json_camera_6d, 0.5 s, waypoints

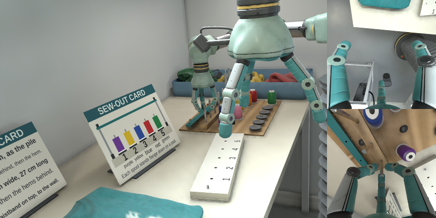R 162 -3 1384, 12 95 29, 9 28 -96, 20, tips 0 -18 147, 15 9 146, -15 9 146. L 155 7 551, 11 95 29, -12 -28 95, 142, tips 0 82 147, 71 -41 147, -71 -41 147. Camera 506, -11 -95 -29
{"right": {"position": [0.162, -0.003, 1.384], "rotation": [0.990, -0.136, 0.049, 0.086, 0.283, -0.955], "gripper": 0.020, "thumb": [0.000, -0.018, 0.147], "index": [0.015, 0.009, 0.146], "middle": [-0.015, 0.009, 0.146]}, "left": {"position": [0.155, 0.007, 0.551], "rotation": [-0.986, 0.146, -0.087, -0.125, -0.277, 0.953], "gripper": 0.142, "thumb": [0.000, 0.082, 0.147], "index": [0.071, -0.041, 0.147], "middle": [-0.071, -0.041, 0.147]}}

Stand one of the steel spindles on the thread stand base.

{"right": {"position": [0.163, -0.003, 1.384], "rotation": [0.989, -0.134, 0.054, 0.090, 0.281, -0.955], "gripper": 0.009, "thumb": [0.000, -0.010, 0.147], "index": [0.012, 0.007, 0.146], "middle": [-0.012, 0.007, 0.146]}, "left": {"position": [0.155, 0.008, 0.550], "rotation": [-0.985, 0.146, -0.088, -0.126, -0.278, 0.952], "gripper": 0.142, "thumb": [0.000, 0.082, 0.147], "index": [0.071, -0.041, 0.147], "middle": [-0.071, -0.041, 0.147]}}
